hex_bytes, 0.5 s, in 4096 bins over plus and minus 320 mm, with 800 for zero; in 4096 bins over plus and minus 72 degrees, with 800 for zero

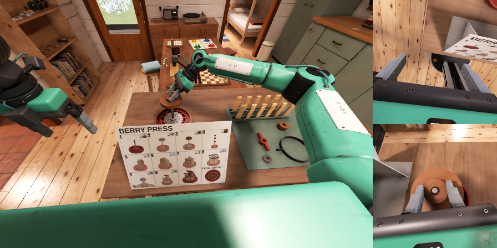R -77 394 484, -68 70 -22, -30 1 95, 44. L -319 280 195, 1 100 0, 100 -1 9, 110. Base. Camera 616, 0 79 61, 100 0 0

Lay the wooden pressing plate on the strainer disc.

66780098F800800800B12800800800800800800000800800800
